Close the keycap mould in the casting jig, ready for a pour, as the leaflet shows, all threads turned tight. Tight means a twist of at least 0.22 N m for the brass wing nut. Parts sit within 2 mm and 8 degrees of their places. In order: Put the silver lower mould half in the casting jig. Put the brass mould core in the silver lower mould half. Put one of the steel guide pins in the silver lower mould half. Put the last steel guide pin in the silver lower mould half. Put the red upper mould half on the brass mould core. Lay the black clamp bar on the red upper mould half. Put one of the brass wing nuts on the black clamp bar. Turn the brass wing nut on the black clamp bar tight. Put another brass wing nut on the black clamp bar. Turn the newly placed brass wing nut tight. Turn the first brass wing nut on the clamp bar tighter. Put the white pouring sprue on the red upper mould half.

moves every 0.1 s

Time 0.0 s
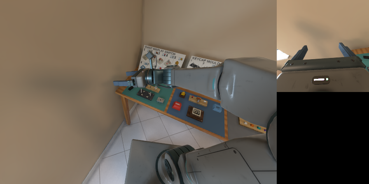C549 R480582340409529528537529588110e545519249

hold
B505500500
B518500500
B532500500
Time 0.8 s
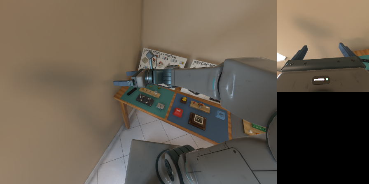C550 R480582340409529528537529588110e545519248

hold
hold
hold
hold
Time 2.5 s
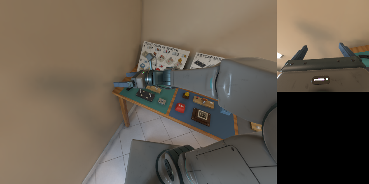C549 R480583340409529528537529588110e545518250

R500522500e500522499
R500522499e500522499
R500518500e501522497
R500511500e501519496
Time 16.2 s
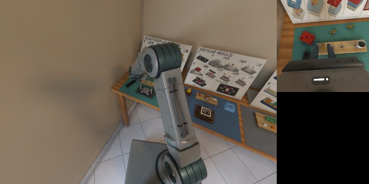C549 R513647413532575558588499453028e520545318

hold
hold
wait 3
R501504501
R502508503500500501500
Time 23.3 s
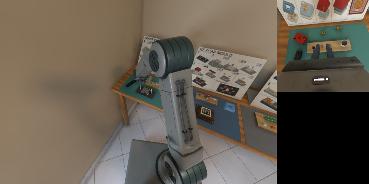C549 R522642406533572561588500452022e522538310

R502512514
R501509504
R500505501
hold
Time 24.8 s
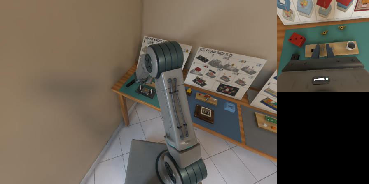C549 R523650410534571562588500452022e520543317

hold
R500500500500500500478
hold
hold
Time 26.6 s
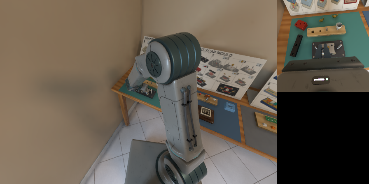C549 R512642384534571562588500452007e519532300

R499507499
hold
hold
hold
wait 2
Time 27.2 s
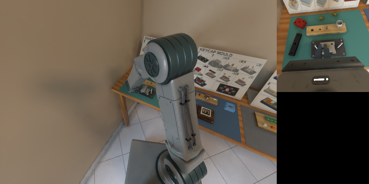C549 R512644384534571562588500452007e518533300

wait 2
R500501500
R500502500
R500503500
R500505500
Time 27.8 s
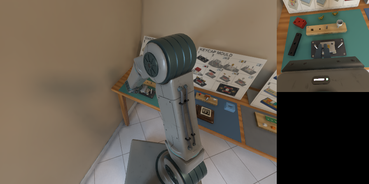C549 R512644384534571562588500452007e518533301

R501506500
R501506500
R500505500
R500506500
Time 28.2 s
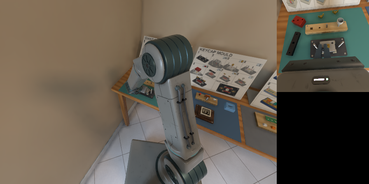C549 R512647384534571562588500452007e517534302

R500505500
R501504500
hold
hold
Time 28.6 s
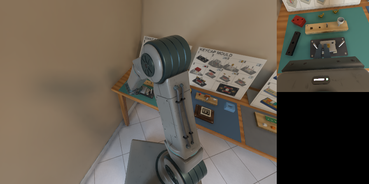C549 R512648384534571562588500452007e517535303

R500502500500500500510
R500500500500500500507
hold
hold
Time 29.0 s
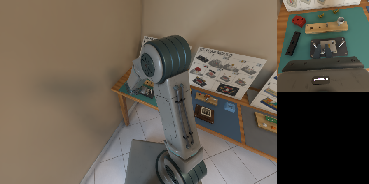C549 R512647384534571562588500453014e517535303

hold
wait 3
R500490500
R500480500
R500470500
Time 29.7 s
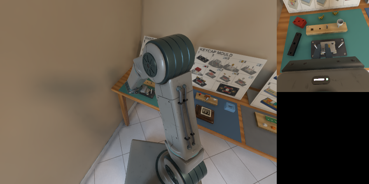C549 R512644384534571562588500452014e518533301

R502470502
R508476509500496500500
R516487518500491500509
R525499529500486500500
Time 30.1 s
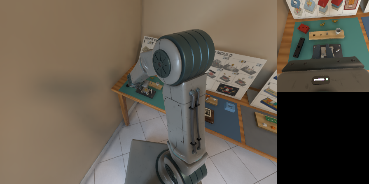C549 R515635388530571564590500457023e524529296

R530507535500483500500
R532515536500482500500
R530520532499483501500
R521522521499488501500
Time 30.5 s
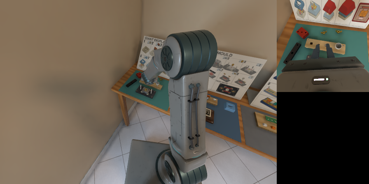C549 R527639401515571569598500480023e530532304

R511520511
R503513503500498500500
R500507501
hold
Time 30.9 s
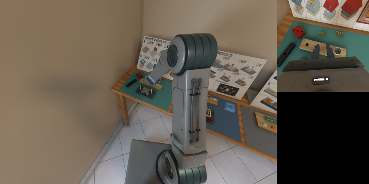C549 R530645404511572569599500485023e535535310

hold
hold
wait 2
R500504503
R500508505
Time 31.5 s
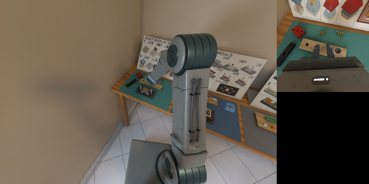C549 R530646405511572569599500485023e535535310

R500512505
R500511503
R500507501
R500503500
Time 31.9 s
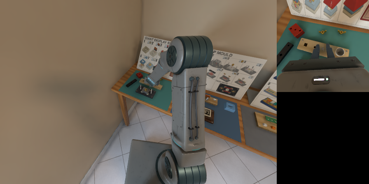C549 R530650406511572569599500485023e536538314

hold
hold
hold
R500500500500500500478
hold
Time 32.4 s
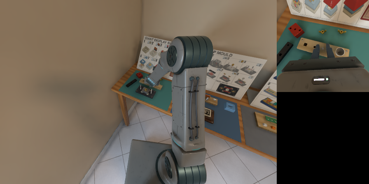C549 R530650406511572569599500485018e536538314

hold
hold
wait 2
R500491500
R500482499
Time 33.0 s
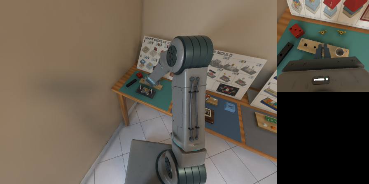C549 R530648406511572569599500485007e536538313

R497477492500503500500
R494478484500508500500
R490483473500513500500
R489489464500517500500
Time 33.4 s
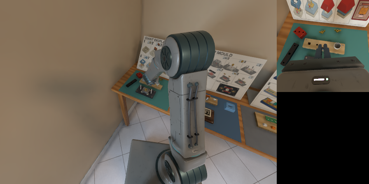C549 R527640398519572567596500473007e529532304

R489496461500518499500
R490501464500517499500
R493507474500513499500
R496511486499507500500
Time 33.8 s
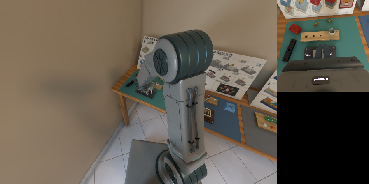C549 R524641386533571562589500454007e524530298

R499510495499503500500
R500506499
hold
R500501500
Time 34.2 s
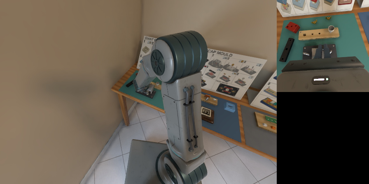C549 R523643385534572561588500452007e522531300

hold
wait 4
R500501500
R499502500
R499504500
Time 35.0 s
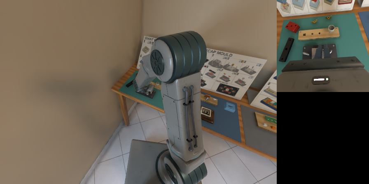C549 R523644385534572561588500452007e522531300

R500505500
R500506500
R500506500
R500506500
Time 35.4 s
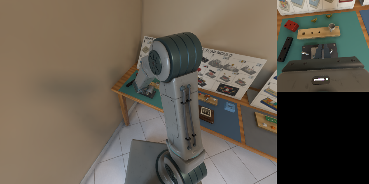C549 R523646385534572561588500452007e521532301

R501506500
R501505500e495502502
R500503500
R500503500
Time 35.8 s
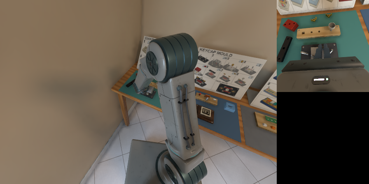C549 R523648385534571562588500452007e520533302

hold
R500500500500500500500
hold
hold
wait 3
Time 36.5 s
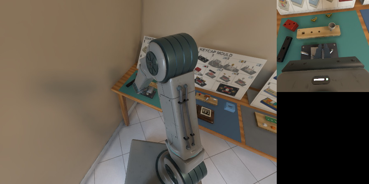C549 R523648385534571562588500452007e520533302

R500500500500500500510
R500500500500500500507
hold
hold
hold
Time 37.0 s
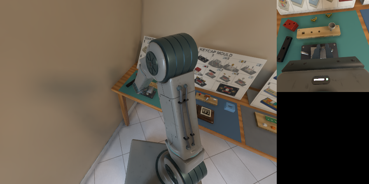C549 R523648385534571562588500452017e520533302

hold
hold
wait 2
R501490500
R501481500
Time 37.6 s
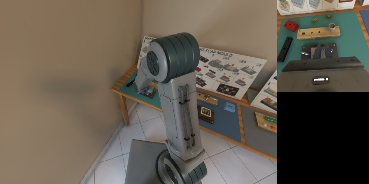C549 R523645385534571562588500452014e520533301

R500476500500500501500
R499479503500499501500
R496486512500493500500
R492494524501486500540
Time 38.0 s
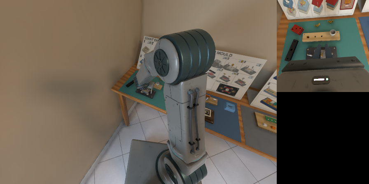C549 R522638388530571564591500458016e523529297

R487500537501478500540
R484502547502472500531
R482504550502468500500
R481506550501467500500
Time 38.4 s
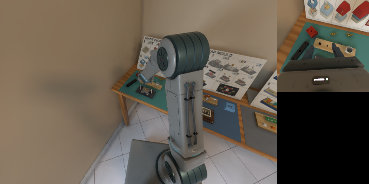C549 R516639406504570572600500495062e527533305

R481506550501467501500
R481506550502467502500
R483508548502468502500
R484510543502471502500
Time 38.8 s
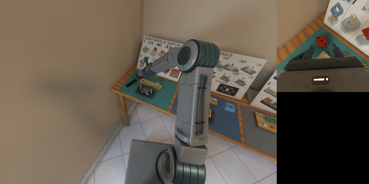C549 R508643426472569567592500538062e547544322

R489512530502480502500
R495513516502489502500
R497509505
R498506502
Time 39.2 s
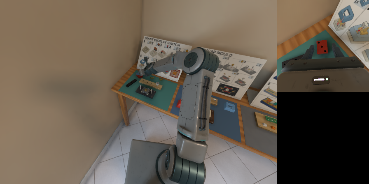C549 R506647432462568563586501551062e559556330

R499502500
hold
hold
hold
hold
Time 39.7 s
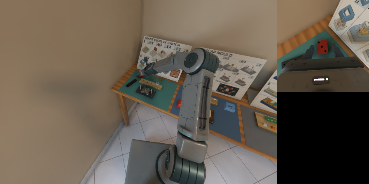C549 R506648432462567563586501551062e560556331

R497506503
R494511505
R493516506
R495514504
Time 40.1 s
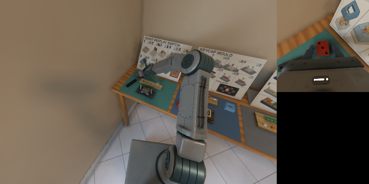C549 R504652434462568563586501551062e558559333

R498511502
R499505501
R500502500
hold
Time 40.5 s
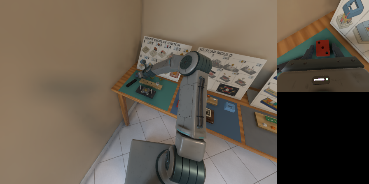C549 R504655434462567563586501551062e558562335

R500500500500500499460
R500499500500500499460
R500499500500500500460
R501500500500500500490
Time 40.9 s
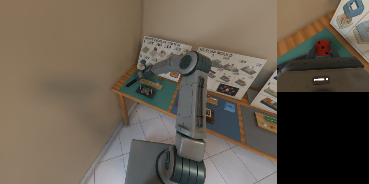C549 R504655434462568563586500551044e558561335

R501500500500500500490
R500500500500500500490
R500500500
hold
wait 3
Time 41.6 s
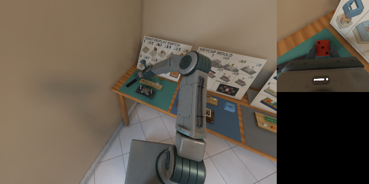C549 R504655434462568563586500551044e558561335

R500491498
R501482495500499500500
R504470485500495500500
R507464473500491500500
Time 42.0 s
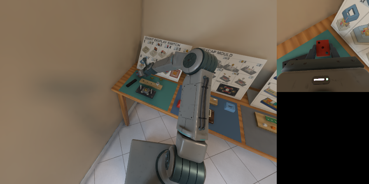C549 R505647430460568561584500555044e559557331

R510465461500488500500
R510472453500485501500
R511481448500483501500
R513486446500483501500e551495468
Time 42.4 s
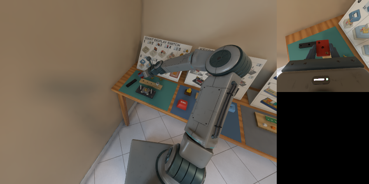C549 R509637411448568552571500570044e574549319

R513491444500482500500
R513497444500482500500
R513505448500483501500
R511511454500486501500
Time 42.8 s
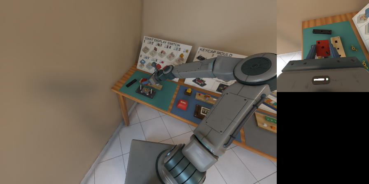C549 R514637390438568539553500584044e591549307

R507516469500490501500
R503517484
R501513495500498500500
R500507499
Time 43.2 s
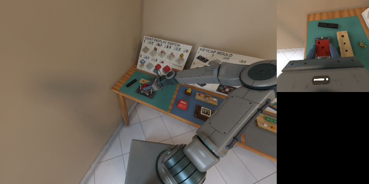C549 R515643383435568535548500588044e598554305

hold
hold
hold
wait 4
R501501500497500496500
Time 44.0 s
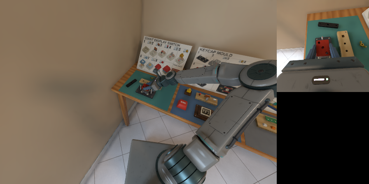C549 R515643384435568535548500588044e598554305

R501502500495500492500
R499501500496500492500
hold
hold
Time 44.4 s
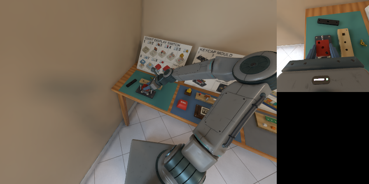C549 R515644384441575532548500588044e589548306

R501500500
hold
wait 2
R500500500501500501500
R500501500502500503500
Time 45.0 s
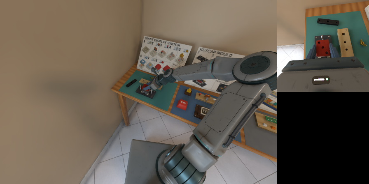C549 R515644384441574532548500588044e590548306

R500502500502500504500
R500504500
R500505500
R500506500
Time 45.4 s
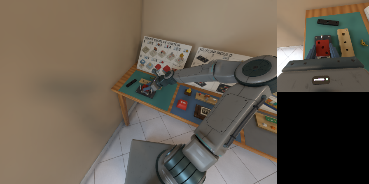C549 R515645384438572533548500588044e594551307

R500506500
R500506500
R500506500
R500505500
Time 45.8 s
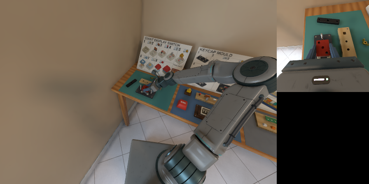C549 R515648384438572533548500588044e594553308

R500504499
R500502499
hold
hold
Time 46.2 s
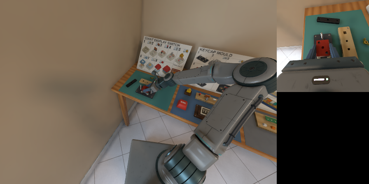C549 R515649384438571534548500588044e595554309

R500501500499500500510
R500500500500500500506
hold
hold
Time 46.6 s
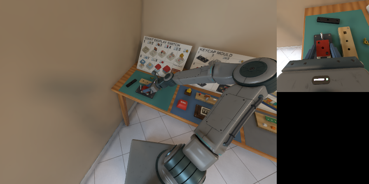C549 R515649384438571534548500588050e595554309

hold
hold
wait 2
R500490500
R500480500500501500500
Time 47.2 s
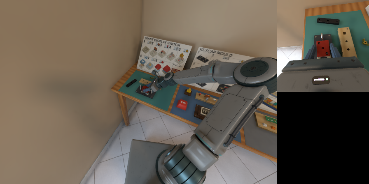C549 R515646384438571534548500588050e595553308

R497476503500506500500
R492480507500513500492
R485487512499522500500
R481494515499529499500
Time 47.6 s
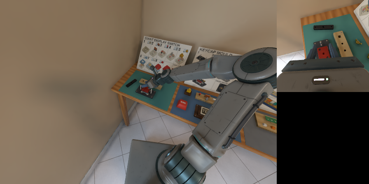C549 R511639387447571546566501575042e586544305

R479499517499533499500
R479502518500534499500
R481502518500535499500e426483505
R482503516500534499500e432491506
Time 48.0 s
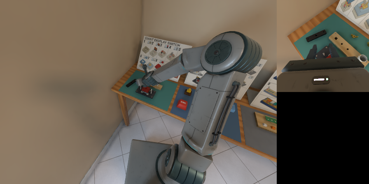C549 R503639394474572565593501537042e559534307

R483505515499534499500e439499509
R482506515500534499500
R481508514499535499500
R482509513499535499500
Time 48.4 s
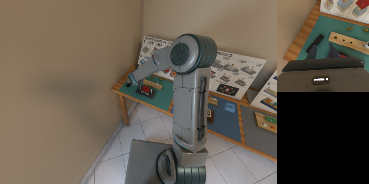C549 R496641400506572569600501490042e537537312

R482510512499535499500
R481510512499534499500
R481511510499533499500
R483511509500531500500
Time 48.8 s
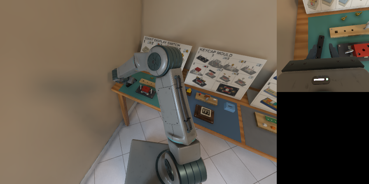C549 R489645405537573558584500446042e523549323

R487512506500524500500
R492512504500515500500
R497510502
R500506501
